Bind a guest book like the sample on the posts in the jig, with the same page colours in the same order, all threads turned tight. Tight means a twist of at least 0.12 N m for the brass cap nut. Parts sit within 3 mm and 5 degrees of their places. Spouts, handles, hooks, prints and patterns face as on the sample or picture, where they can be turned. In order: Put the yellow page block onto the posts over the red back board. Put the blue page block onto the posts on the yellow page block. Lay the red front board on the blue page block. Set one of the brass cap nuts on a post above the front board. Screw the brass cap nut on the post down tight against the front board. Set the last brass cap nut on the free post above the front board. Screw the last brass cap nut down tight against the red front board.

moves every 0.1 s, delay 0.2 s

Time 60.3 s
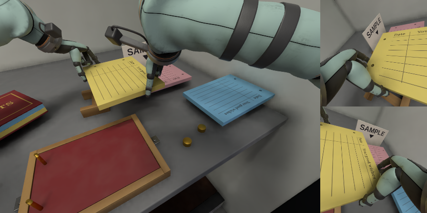C539 R492549330470595507523500597051t507495603i511580605m505537554e567522273 L445549352530595494480500402049t511502605i511417605m506463553e391527269 E506516

Lm500500501
Lt504495501 B499500503
Lt504493501i503510502 B497499511
Li503511502 B494497521
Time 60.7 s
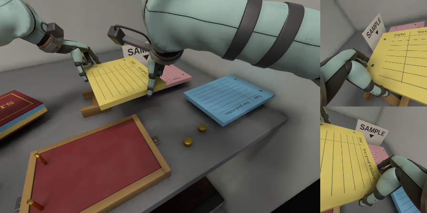C539 R493549330470595506523501597051t507495603i511580605m505537554e567522273 L445549351530595494480500402050t510502604i510417605m506463553e392527268 E506516

L502496496m500500499 B490496531
B487495540
Ri501495501m500500501 B485493549
B483492557
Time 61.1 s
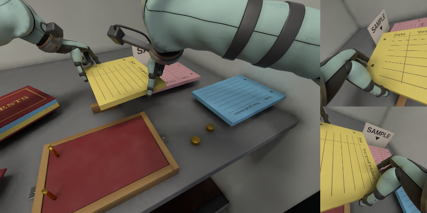C539 R493549329470595506523501597051t507495603i511580605m505537554e567522272 L445549351530595494480500402049t510502605i510417605m506463554e391527268 E506516

B481491563
Ri501493501 B479490569
Rt508511502m500500499 B477490574
B477489577
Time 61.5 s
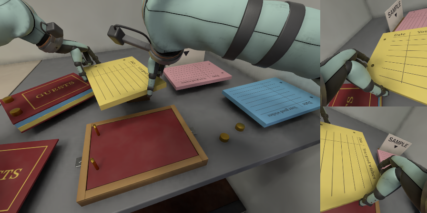C539 R493549329470595506523501597052t507495603i511580605m505537554e568522272 L445549351530595494480500402049t510502605i510417605m506463553e392527268 E506516

B476489579
Ri502494501 B476489580
B476489579
Rt508509502i502495501 B477488576
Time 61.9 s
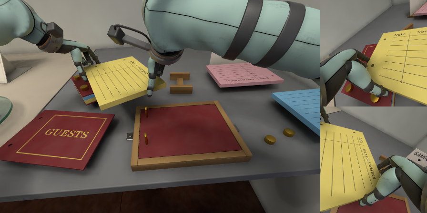C539 R493549329470595506523501597051t507495603i511580605m505537554e568522273 L445549351530595494480500402049t510502605i510417605m506463553e392527268 E506516

Ri501495501m500500501 B478489573
B479490570
B480491564
Rt508510502i501494501 B482492557
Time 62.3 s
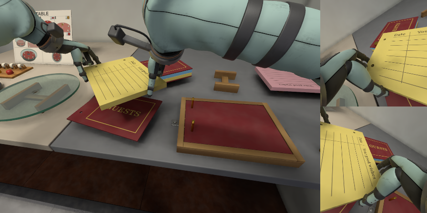C539 R493549330470595507523500597051t507495603i511580605m505537554e568522273 L445549351530595494480500402049t510502605i510417605m506463553e392527269 E506516

Rt508511502i501493501 B485494550
B488495541
Rm500500499 B490496531
Rt508510502i501494501 B493497522
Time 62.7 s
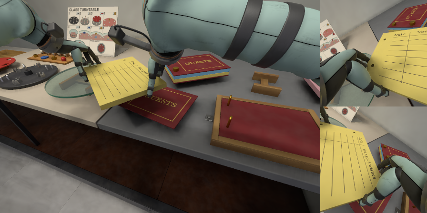C539 R493549330470595507523500597051t507495603i511580605m505537554e568522273 L445549352530595494480500402049t510502605i510417605m506463553e392527269 E506516

B496498512
Rt508509502i501495501
Ri502495501m500500501
hold
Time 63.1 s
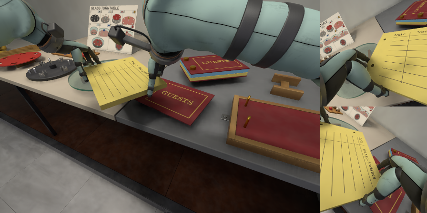C539 R493549330470595507523500597051t507495603i511580605m505537553e568522273 L445549352530595494480500402049t510502604i510417605m506463553e392527269 E506516

Rt508510502
hold
hold
hold
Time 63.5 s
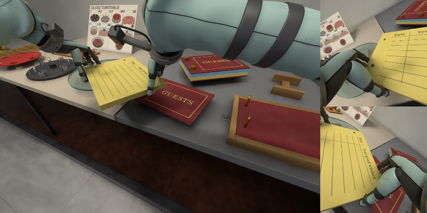C539 R493549330470595506523501597051t507495603i511580605m505537554e568522273 L445549351530595494480500402049t510502604i510417605m506463553e392527268 E506516

hold
R511499497500499500500 L513498493500499500500
R524500495500497500500 L525499488500497500500
R539500493500495501500 L539500483500496500500
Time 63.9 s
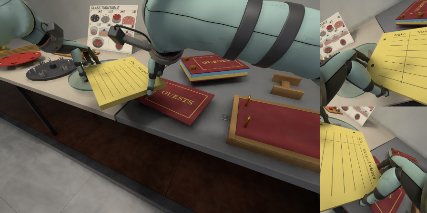C539 R495549329470595506522500598051t507495603i511580605m505537554e570523272 L447549351530595494481500402049t510502604i510417605m506463553e392527268 E506516

R549501491500494501500 L548501479500494500500
R553502491500493500500 L552501477500493500500
R553503491500493500500 L553502477500494499500
R552503491500493500500 L552502477500494499500
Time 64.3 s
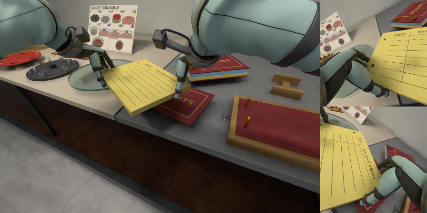C539 R511550327469595504515500599051t507495603i511580605m505537554e584526269 L462551344530595496489500401049t510502604i511417605m506463553e394525269 E506516

R552502491500493500500 L553502477500493500500
R552502490500493500500 L553502477500493500500t505493501i502511502e533488515
R552503490500493500500 L553502476500494499500e537486514
R552503491499493500500 L553502476500493500500
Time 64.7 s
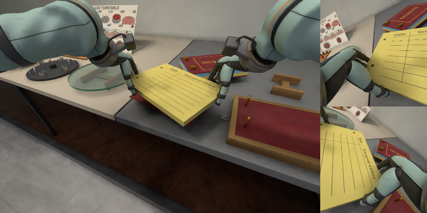C539 R534552323469595501504500600051t507495603i511580605m505537554e603531259 L483553336531595500500500400049t510502604i511417605m506463553e403521274 E506516

R551501491500493500500 L553501477500493500500
R550503491500493500500 L552503477500493499500
R549503491500493500500 L552503477500493499500
R549502491500493500500 L552502477500493500500
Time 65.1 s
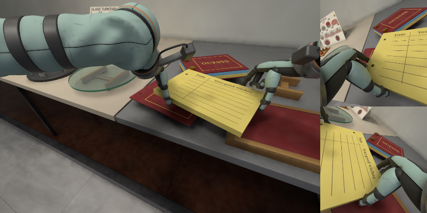C539 R559556320469595497491500600051t507495603i511580605m505537554e619536241 L507556326531595503512500401049t510502604i510418605m506463553e424514281 E506516

R548501491500493500500 L551502477500493500500
R547502491500493500500 L551502478501493500500
R547502491500493500500 L551502478501493499500
R547502491500493500500 L551502478500493499500
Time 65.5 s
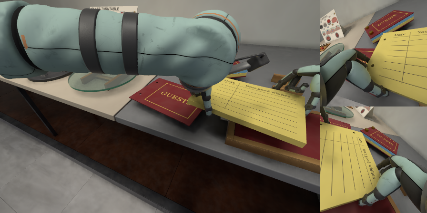C539 R579558317470595494482500598051t507495603i511580605m505537554e624537232 L526558318530595506521499402049t510502604i510418605m506463553e441511281 E506516

R544502491500493500500 L549502478500494499500
R535501492500494500500 L540501482501495499500
R524499494500496500500 L529499486501496499500
R511498496 L515498492
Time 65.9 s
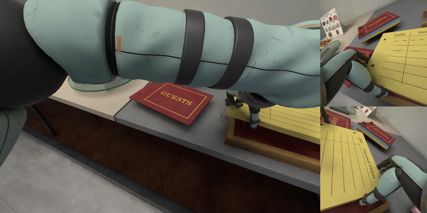C539 R599560313470595491472500596051t508495603i511580605m505537554e626537225 L547560309529595509531499405049t510502604i510418605m506463553e464510276 E506516

hold
hold
hold
R495498503500498499500 L500499498500497500500
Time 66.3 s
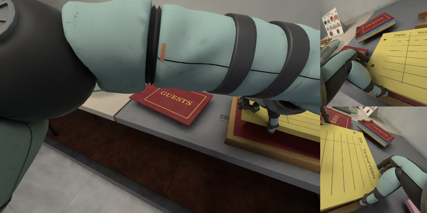C539 R605560313470595490469500595051t508495604i511580605m505537554e627538224 L553560307529595510533500406049t510502604i510418605m506463553e473511272 E506516

R494499507500495499500 L499500497500495499500
R494498505 L499499498
R495498501 L499499499
R496500498 L500500499
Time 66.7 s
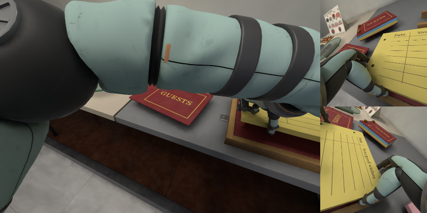C539 R604561315472595489465501594051t508495604i511580605m505537554e626539227 L552561307530595511537499407049t511502604i510418605m506463553e474510272 E506516

R496503498 L500503499
R496504498 L500504499
R496504499 L501504499
L501502499
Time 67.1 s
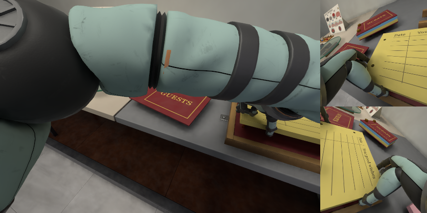C539 R604563315472595489465501594051t508495604i511580605m505537554e626540228 L552563307530595511537499407049t511502604i510418605m506463553e474511272 E506516

hold
hold
R497498498
R497497498 L500497499
hold
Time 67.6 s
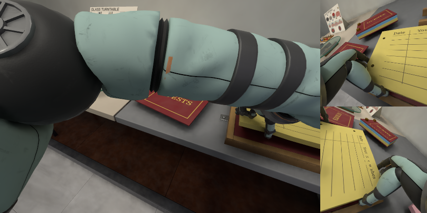C539 R604564315472595489465500594051t508495604i512580605m505537554e626540228 L552564307529595512537500407049t511502604i510418605m506463553e474512272 E506516

Rt508508502m500500501
R496500498 L501500499
R496502498i500495501 L501502499
Rt507509502
Rt508510502i501494501m500500499
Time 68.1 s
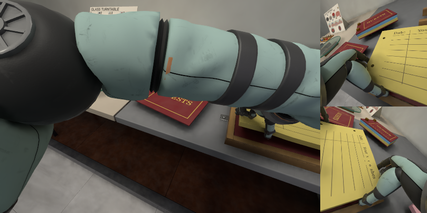C539 R604564315472595489465500594051t508495604i512580605m505537555e626540227 L552565307529595512537500407049t510502604i510418605m506463553e474512272 E506516

Rt507511502i501493501
Rm500500498
Ri501493501 L501498499
R497494499 L501494499
R497490498 L501490499
R496488498 L500488499
